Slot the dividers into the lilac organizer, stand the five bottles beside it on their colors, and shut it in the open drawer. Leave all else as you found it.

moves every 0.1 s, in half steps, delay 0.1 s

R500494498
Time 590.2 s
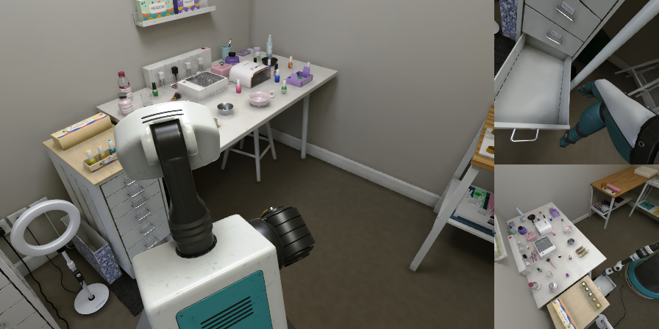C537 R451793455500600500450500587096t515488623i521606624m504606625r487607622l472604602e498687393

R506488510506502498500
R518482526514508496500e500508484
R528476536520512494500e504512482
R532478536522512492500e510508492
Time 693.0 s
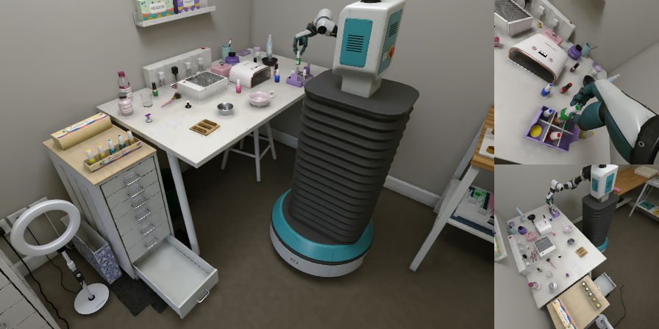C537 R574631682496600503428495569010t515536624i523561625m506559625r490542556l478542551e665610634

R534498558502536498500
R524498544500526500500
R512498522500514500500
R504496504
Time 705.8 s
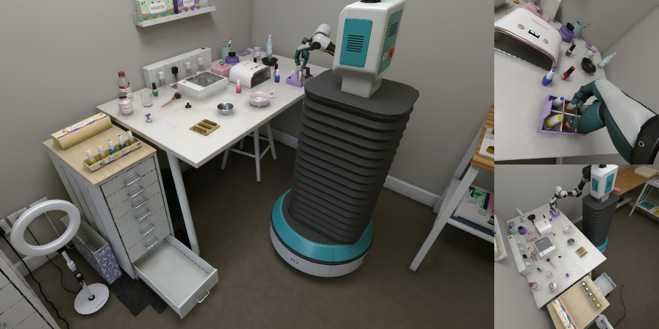C537 R577646675498600504442496581024t515528624i524566625m507566625r490540566l478539560e656631615

R500496518496462496500
R498496518496464498500
R498498510496478500500
R498498502498492500500
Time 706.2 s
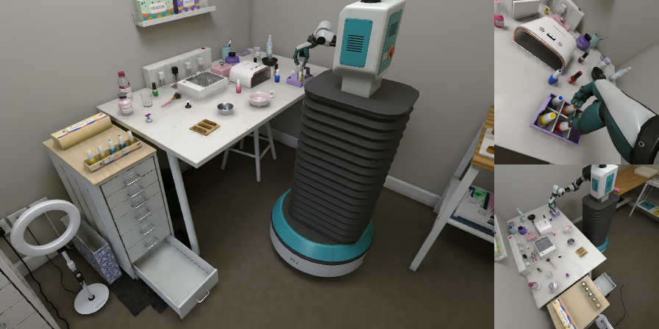C537 R577646679500600501423499564024t515528624i524566625m507566625r490540566l478539560e665617627

hold
R498496498
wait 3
R500498500
hold
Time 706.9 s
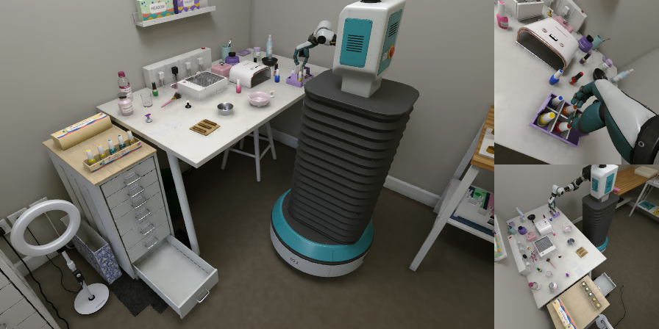C537 R577646679500600500422500563024t515528624i524566625m507566625r490540566l478539560e666615628

hold
R500496498
hold
hold
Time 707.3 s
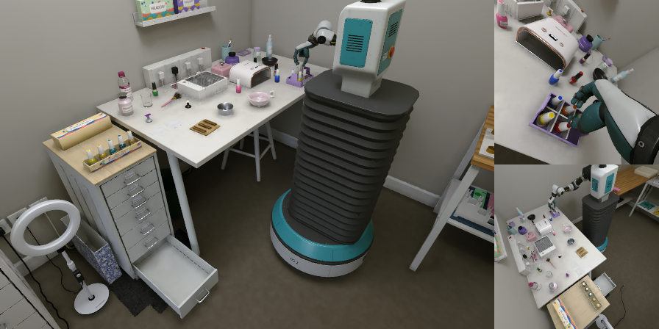C537 R577646679500600500422500563024t515528624i524566625m507566625r490540566l478539560e666615628

Rt500498500i500503500
Rt500484502i500520500m500511501r500500506l501500501
Rt500461498i499537496m499533498r498510529l501500515
Rt500446487i499552486m498547492r496544548l497521541
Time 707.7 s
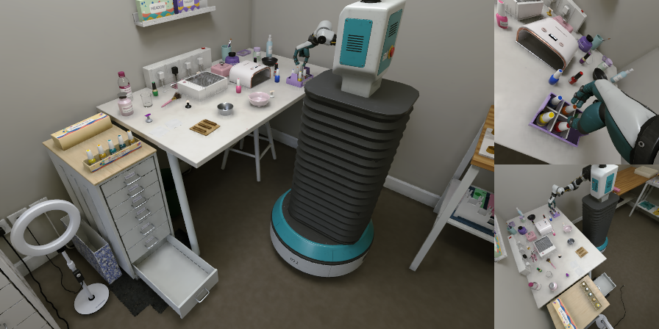C537 R577646679500600500422500563031t515524625i524572625m507568625r490540567l479539560e667615628

Rt498454483i497544483m498549485r494575537l492563539
Rt499471483r498579510l489584509
Rt500489491i498511492m499515492r502551491l493565484
Rt501495495m499507495r503521491l498529480
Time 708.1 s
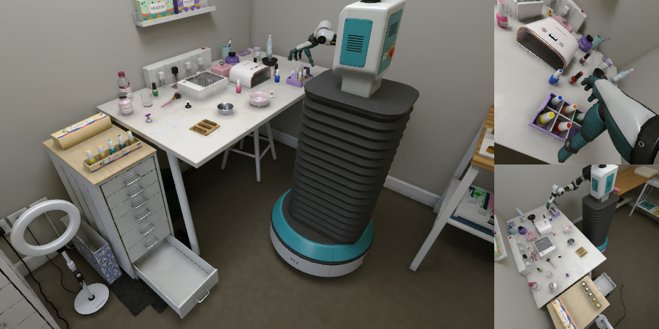C537 R577646679500600500422500563096t514471613i522624612m505619616r485594616l473577606e667615628

Rr502508495l500509490
R498500498t501507506i500488509m500488509r500490509l503493507
R498506498t500512510i500488510m500488510r500489509l503492509
R498512498t500511508i500489509m500487509r500488509
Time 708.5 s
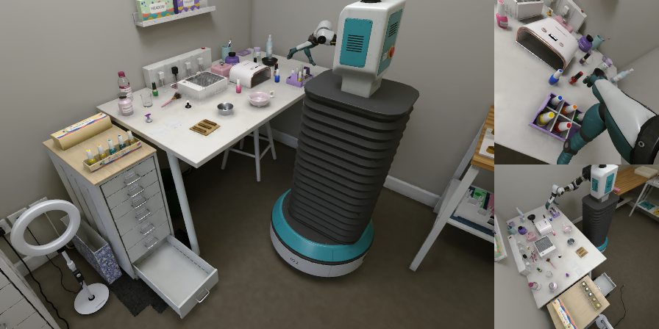C537 R577646679500600500422500563096t515465608i521627609m504628611r488628607l470623586e666615628

R498512498t500509506i500489508m500494504l501491508
R498512498t500506503i500495503m500494503r500495503l500495504
R498512498i500494503m500495503r500496503l500495504
R498514498t500503502i500497501r500496503l500498502
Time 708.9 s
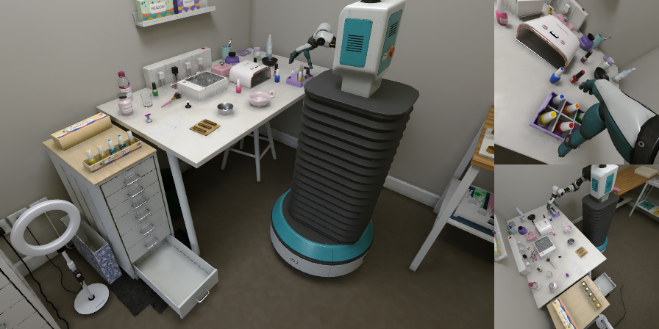C537 R577649679500600500422500563096t515478617i521613620m504614621r488616616l472611598e665618626

R498514498t500504502i500500501m500501500r500497502
R500516498t500499499i500497502m500498501
R500524498t500496497i500499500m500500501
R500538498t500501500i500498500m500499500
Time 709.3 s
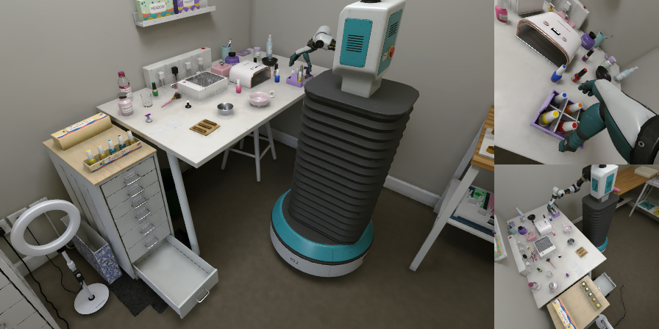C537 R577653679500600500422500563096t515482620i521611621m504612622r488612619l472609599e664621624

R498550498t500508503i500497501m500499500
R498554498t500503502i500501500m500500499
R500552498
R500540498t500500501i500501499m500499500
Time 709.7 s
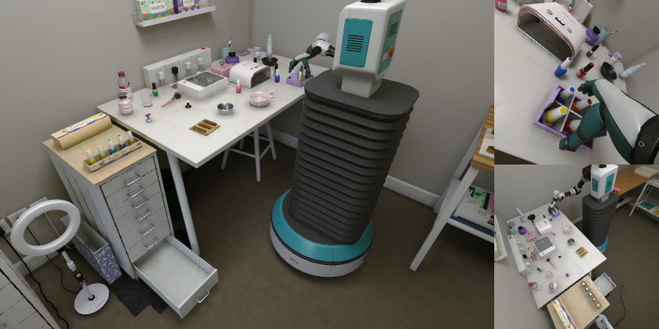C537 R577662680500600500422500563096t515485621i521608622m504610623r488611619l472609599e660627618

R500520498t500500501i500501499m500500501
Ri500501500
Rm500501500
Rt500500499
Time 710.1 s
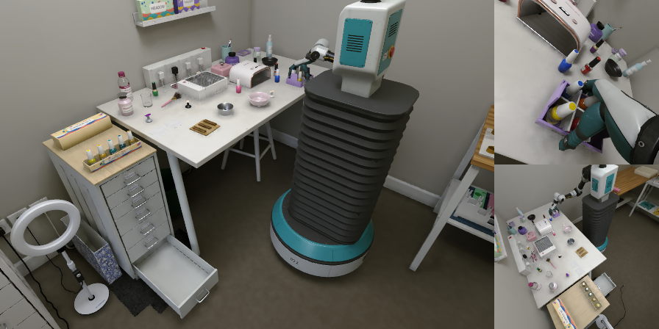C537 R577668679500600500422500563096t515483621i521610621m504610623r488611619l472609599e659630615

Rt500505502i500494503m500493502r500494503l500493504
Rt500513503i500487503m500488502r500488503l500489507
Rt500511503i500487503r500488502
Rt500501500i500498500r500494500
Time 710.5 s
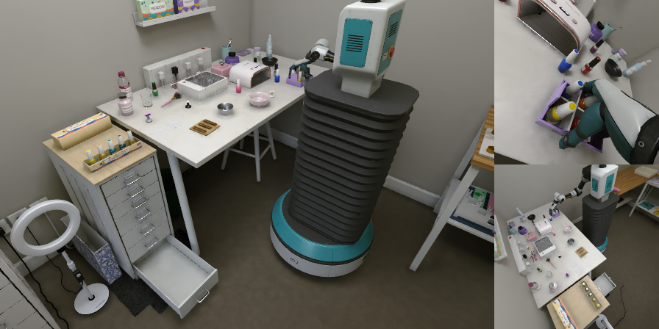C537 R577668679500600500422500563096t515488623i521606624m504605625r488606621l472603603e659630615

Rt500502501i500495502m500498501r499500500l500497502
Rt500517503i500489503m500495501r500498501
Rt501531504i500481504m500492501r500496501
Rt501535503i500480503m500491500
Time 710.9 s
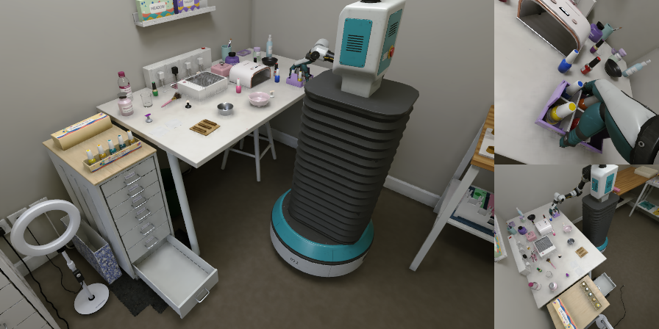C537 R577668680500600500422500563096t515488623i521602625m504601625r487602622l472596607e659630615

R500494498t501536504i500477502m500486500l500499500
R500486498500502500500t500538504i499475501r500495501l500497501
R498470498500504500500l500498501
R498446498500506500500i499479501l500501500
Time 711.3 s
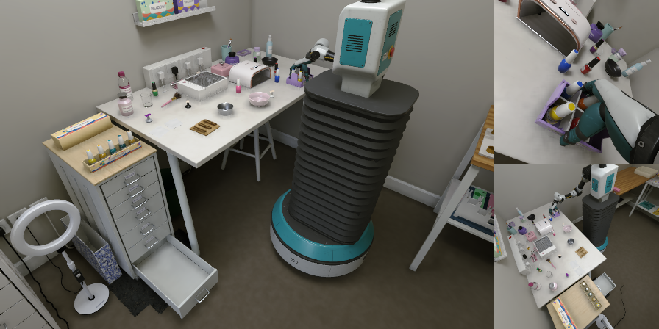C537 R577667680500600500422500563096t515489623i521599625m504600625r488601622l472592608e659629616

R498428498502508500500
R498414498502510500500
R500414496500512500500
R500422496500516500500
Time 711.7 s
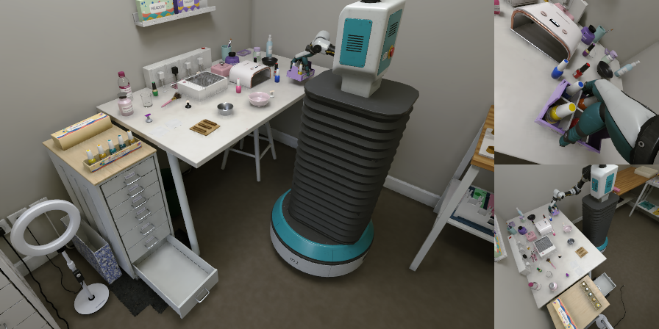C537 R577656680500600500426500567096t516489623i521600624m504600625r487601622l472592608e661625621

R500434496500520500500
R500454496500528500500
R502474494500534500500
R502488494500538500500
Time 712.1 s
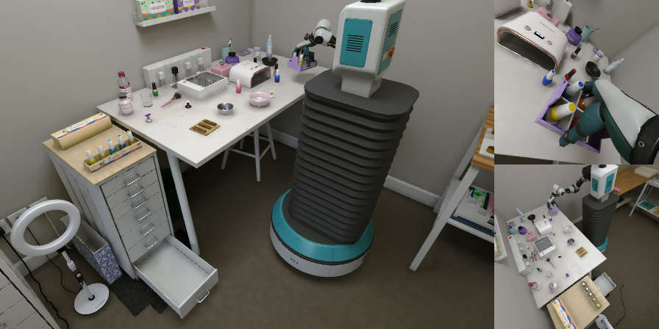C537 R577644679500600500434500575096t516489623i521600624m504601625r487601622l472592608e660622625

R502490494502538500500
R502490494502538498500t499539504i500477502r500496500l501502499
R502492494500538498500
R502492494500538500500
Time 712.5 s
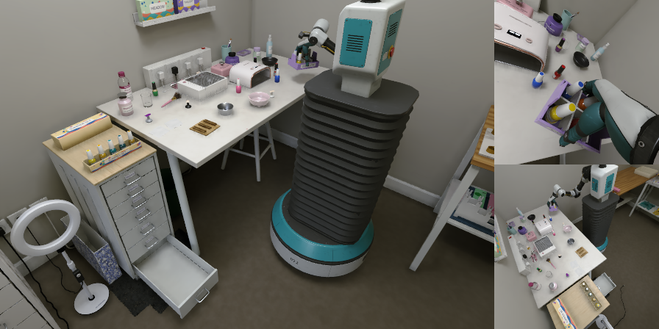C537 R578642679499600500457499590096t516489623i520600624m504601625r487601622l472592608e648632618

R504494494500538500500
R504494492500538498500
R504494492500538498500
R502494492500538500500
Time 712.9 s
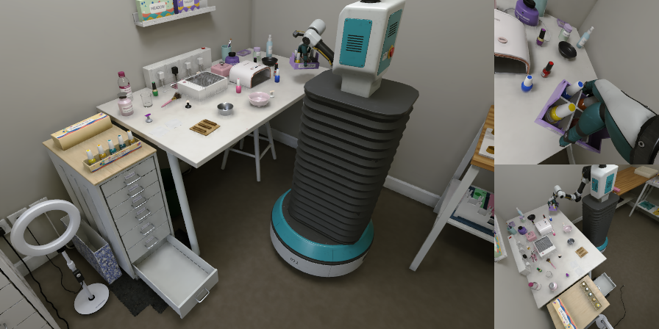C537 R579642678499600500482500598096t516488623i521600624m504600625r487601622l472592608e635638612

R502492494502536500500
R502494494500522498500t498539504r501495501l501503499
R500494496500508498500
hold
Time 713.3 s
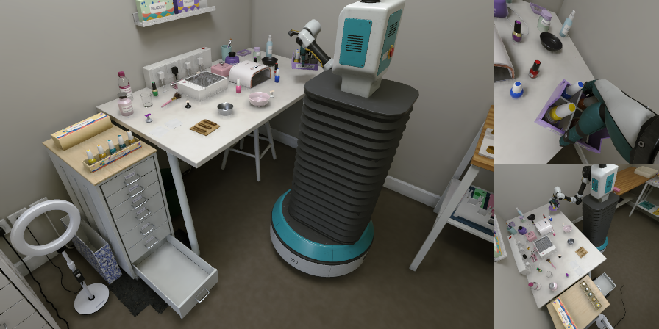C537 R579642677500600500509500600096t516488623i521600624m504601625r487601622l472592608e625640608

hold
hold
R500492496 B500501501
B502506505
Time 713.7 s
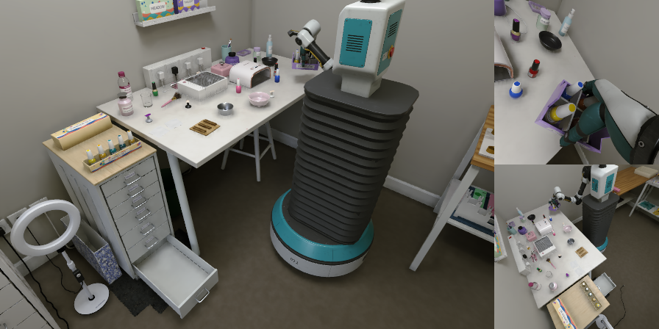C537 R579642677500600500509500600096t515488623i521600624m504601625r488601622l473595607e625640608

B504512511
B505518517
B507525522
B509531528
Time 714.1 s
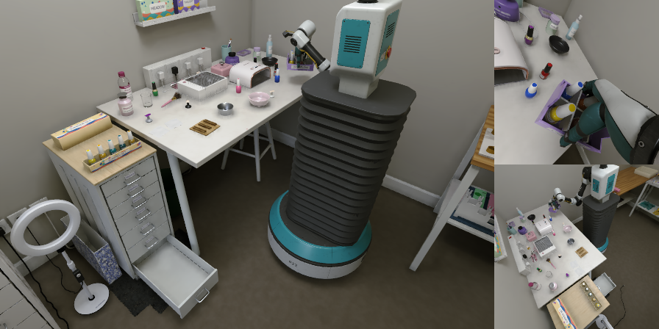C537 R569642672500600500506500600096t515488623i521600624m504601625r488601622l473595607e618640605

Rt500539504r500495501l499500500 B510536533
B511541538
B513547542
B514551546
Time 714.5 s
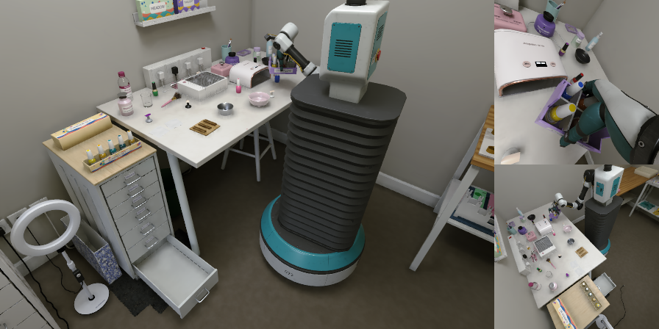C537 R542642657500600500495500600096t515488623i521600624m504601625r488601622l472593608e599640596

B514555550
B515560554
B516564557
Rt501539504l501502499 B517566560
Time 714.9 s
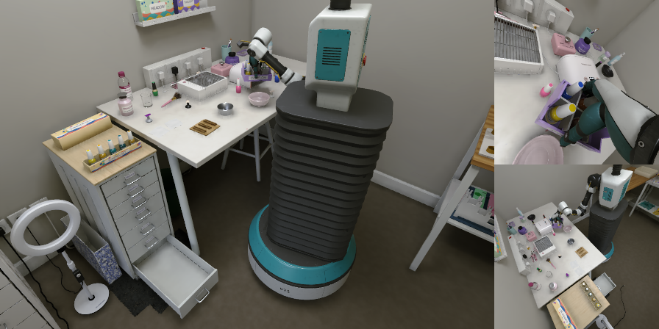C537 R504642630500600500480500598096t515488623i521600624m504601625r488601622l472593608e571640579

B517567562
B518570564
B518571564
B518572565
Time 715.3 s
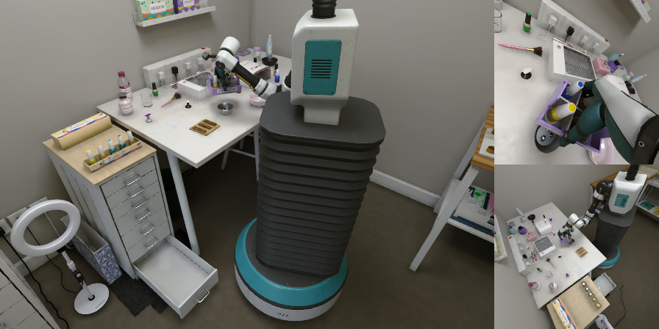C537 R465642590500600500462500592096t516488623i521600624m504600625r488601622l472593608e541640553

B517571564
B517572564
B517570563
B517567561
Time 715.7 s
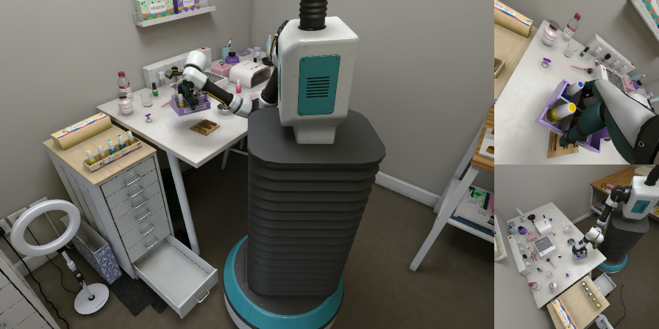C537 R433642540500600500445500583096t516488623i521600624m504600625r488601622l472593608e515640520

B516565559
B516563557
B515559554
B514555550
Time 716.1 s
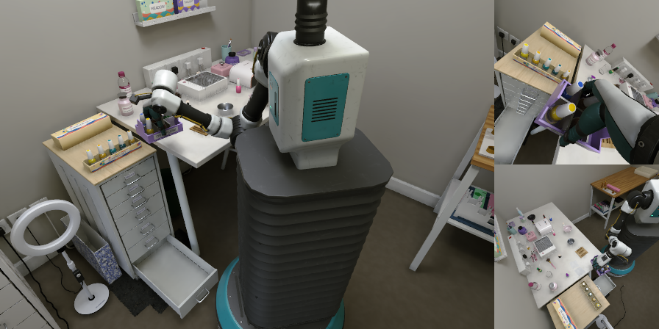C537 R412642491500600500431500572096t516488623i521600624m504600625r488601622l472593608e496640485

B514552547
B513547542
B511542538
R502494500i499476502m501487500l500503499 B510536533
